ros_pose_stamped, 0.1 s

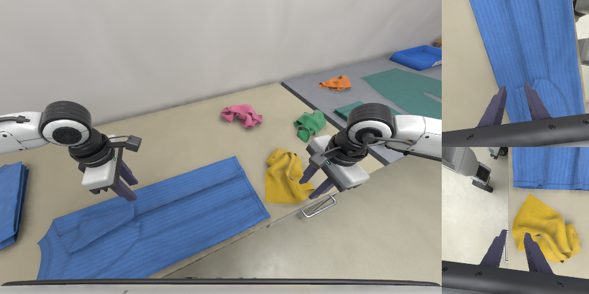R 368 -268 911, 0 0 -100, 96 27 0, 40. L 358 263 921, 0 0 -100, -96 -27 0, 40. Base. Head 0 50. Camera 147 0 1368, 64 0 -77, 0 -100 0
right_pose: {position: {x: 0.3682, y: -0.2680, z: 0.9107}, orientation: {x: 0.602, y: 0.798, z: 0.001, w: 0.002}}
right_gripper: {position: 0.0397}
left_pose: {position: {x: 0.3578, y: 0.2630, z: 0.9212}, orientation: {x: 0.798, y: -0.602, z: 0.001, w: 0.000}}
left_gripper: {position: 0.0401}
base: {forward: 0.0000, left: 0.0000, turn_left: 0.000}
head: {pan: 0.001, tilt: 0.873}

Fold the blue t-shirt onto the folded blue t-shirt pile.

right_pose: {position: {x: 0.3672, y: -0.2610, z: 0.9107}, orientation: {x: 0.626, y: 0.780, z: 0.001, w: 0.002}}
left_pose: {position: {x: 0.3678, y: 0.2501, z: 0.9212}, orientation: {x: 0.780, y: -0.626, z: 0.001, w: 0.000}}
base: {forward: 0.0000, left: 0.0001, turn_left: 0.000}
